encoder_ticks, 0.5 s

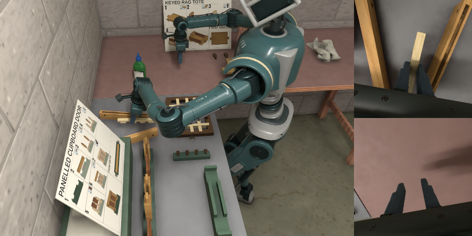R joints 70 35 -73 87 73 -94 17, 512 -180 940, 0 0 -100, 53 -85 0, 32. L joints 74 60 -88 102 -116 74 -103, 500 323 914, 26 11 -96, 50 -86 4, 14. Torso joints 441. Base. Camera -120 1113 1871, 32 -64 -69, -89 -45 1
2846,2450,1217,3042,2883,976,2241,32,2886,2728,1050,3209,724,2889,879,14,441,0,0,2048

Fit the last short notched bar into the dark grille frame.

2847,2450,1217,3042,2883,976,2241,32,2853,2744,1044,3529,627,3005,1175,0,441,0,0,2048
